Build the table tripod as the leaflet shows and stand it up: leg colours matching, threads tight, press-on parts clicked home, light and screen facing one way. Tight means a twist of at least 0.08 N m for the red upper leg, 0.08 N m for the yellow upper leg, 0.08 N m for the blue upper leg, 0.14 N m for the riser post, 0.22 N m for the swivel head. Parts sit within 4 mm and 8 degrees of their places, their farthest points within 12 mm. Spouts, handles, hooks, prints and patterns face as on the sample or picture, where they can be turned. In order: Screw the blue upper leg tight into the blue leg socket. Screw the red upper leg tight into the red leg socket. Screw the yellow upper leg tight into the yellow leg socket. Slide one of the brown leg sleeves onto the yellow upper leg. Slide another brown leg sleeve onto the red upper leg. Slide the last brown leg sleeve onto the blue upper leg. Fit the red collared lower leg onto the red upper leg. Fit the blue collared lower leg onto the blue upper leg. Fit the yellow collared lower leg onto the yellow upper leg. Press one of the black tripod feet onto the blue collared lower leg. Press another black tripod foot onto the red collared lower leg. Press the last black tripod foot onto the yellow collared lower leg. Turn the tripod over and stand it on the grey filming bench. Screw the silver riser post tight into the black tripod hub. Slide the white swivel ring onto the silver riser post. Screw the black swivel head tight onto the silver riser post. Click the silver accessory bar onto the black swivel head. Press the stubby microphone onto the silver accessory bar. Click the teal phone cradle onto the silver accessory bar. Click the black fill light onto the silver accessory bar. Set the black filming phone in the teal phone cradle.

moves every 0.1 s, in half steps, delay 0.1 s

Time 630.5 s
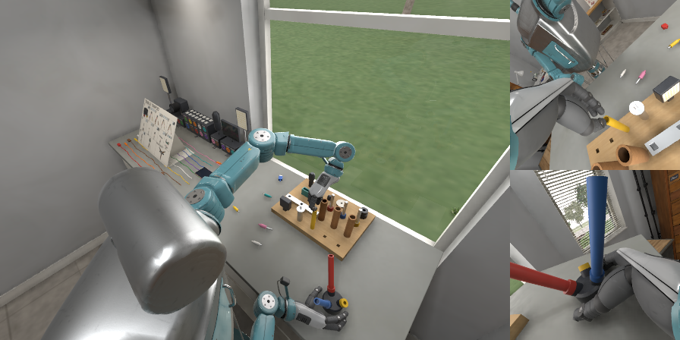C541 R550712326575536555559500419086t515496624i524597625m507597625e482688251 L547673397500600500571500570009t515468624i523448625m506440624e499617418

Lt500499501m500503501
Lt500496500m500504500
Lt500495500m500505500
Re507494501 Lt500495500m500505500
Re518488500 Lt500496500
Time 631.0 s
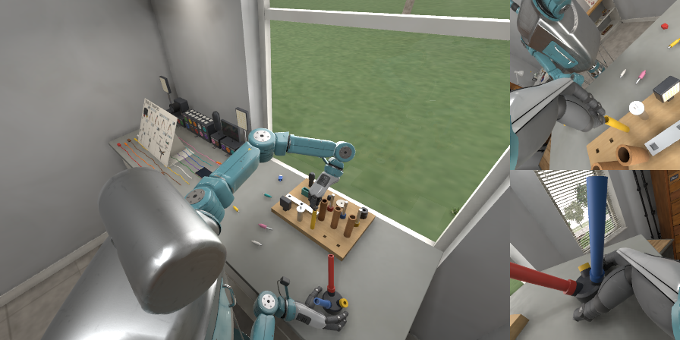C541 R550712326575536555559500419086t515496624i524597625m507597625e482688251 L547673397500600500571500570000t515462624i524450625m506446625e499617418

Rt500501500e527484499 Lt500497499i500501499m500501499
R503500500500502500500t500506500i500494500m500494500 Lt501492497i499504498m500503498
R503500500500506500500t500512500i500488500m500488500 Lt501487495i498507498m499506497
R503500500499508502500t500512500i500489500m500488500 Lt500496499i499502500m500502500
R503500500499510502500t500501500i499500500m500499500 Lt500498500m500501500
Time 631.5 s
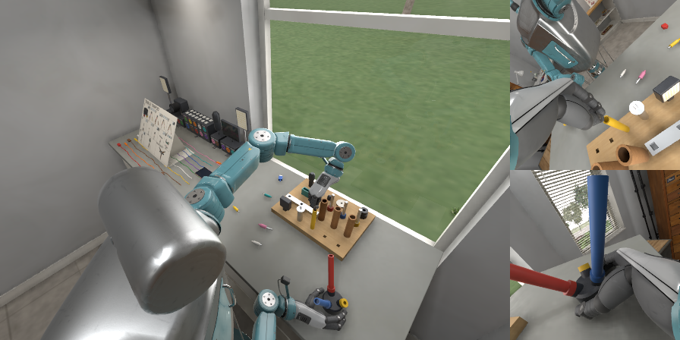C541 R550712326577536553557500418070t515504625i524589626m507589625e486686252 L547673397500600500571500570000t515458623i524450625m506450624e499617418

R502500501500508500500t501515499i499494500m500493499
R502500501500506500500t502537494i499482499m499483497 Li500502499
Rt505554483i498471496m499473493
Rt505550484
Rt504546486
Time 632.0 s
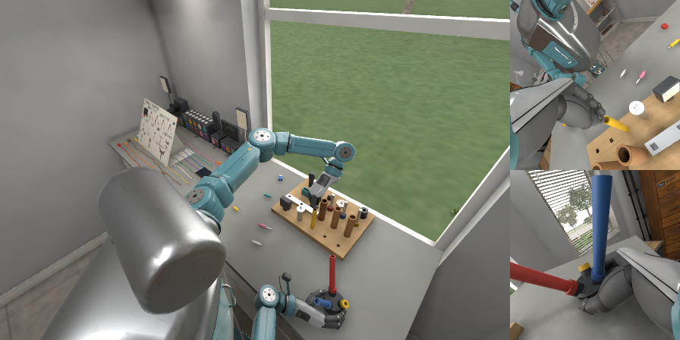C541 R551712326579536549552500415059t515511625i523586626m507585625e485685256 L547673397500600500571500570000t515459624i524450625m507450625e499617418

Rt503539490i499477497m499480495
R501500498500496500500t502531494i499481498m499483497
R501500498500492500500t502523496i499485499m500487498
R503500497500482500500t501515498i500490499m500491499
R504500495500468500500t501511499i500492499m500494499e527498438
R505500494500454500500t501509500i500494500m500496500
